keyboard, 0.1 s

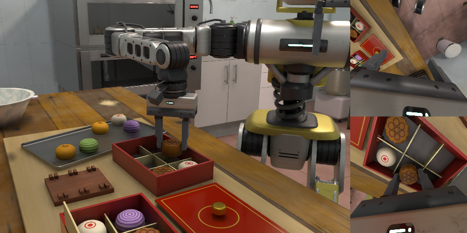R -5 315 795, 0 100 0, -98 0 20, 48. L 320 74 653, 0 100 0, 96 0 -28, 110. Base. Camera 386, 0 30 95, 100 -1 0

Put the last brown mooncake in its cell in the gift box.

R> f7 x1
